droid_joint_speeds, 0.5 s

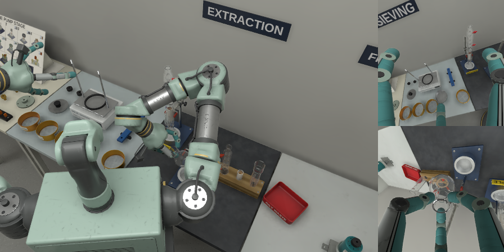R joints 107 18 -104 130 -123 134 -139, 334 -172 307, 2 -56 -83, 95 27 -16, 27, tips 0 -20 147, 19 11 147, -19 11 147. L joints 92 56 -34 132 -124 102 -67, 442 182 596, 73 -52 -45, -49 -85 18, 142, tips 0 82 147, 71 -41 147, -71 -41 147. Torso joints 438. Base. Camera -303 -166 1177, 65 -6 -76, -8 -100 1

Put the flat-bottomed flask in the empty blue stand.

[-0.17, -0.53, -0.19, 0.01, -0.12, -0.15, -0.10, 0.91, 0.000, 0.000, 0.000, 0.003, 0.001, 0.001, -0.002, 0.000, 0.000, 0.01, -0.01, -0.01, 0.00, -0.01, 0.01, 0.01, 0.00, 0.000, 0.000, 0.000, 0.000, 0.000, 0.000, 0.000, 0.000, 0.000, 0.000, 0.000, 0.000, 0.000]
